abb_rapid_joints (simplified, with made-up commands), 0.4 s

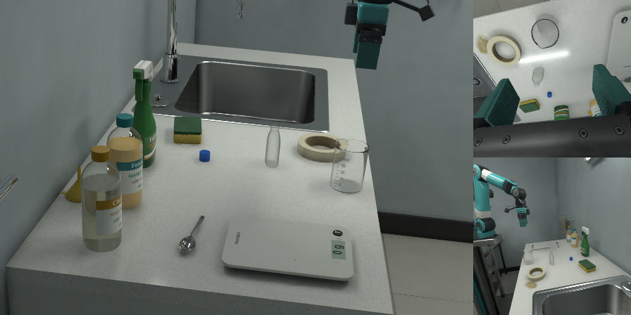R joints 27 7 119 0 54 -27, 543 -261 292, 0 1 -100, 0 100 1, 94. Torso joints 799. Camera 670 1034 647, 7 -90 -42, -99 -11 7
MoveAbsJ [27.5,7.0,118.8,-0.5,54.3,-27.1], v10, fine, tool0;
g_MoveTo 94.0;
Set_torso [799.3];

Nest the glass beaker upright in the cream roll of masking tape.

MoveAbsJ [28.2,7.3,118.6,0.0,54.2,-28.2], v20, fine, tool0;
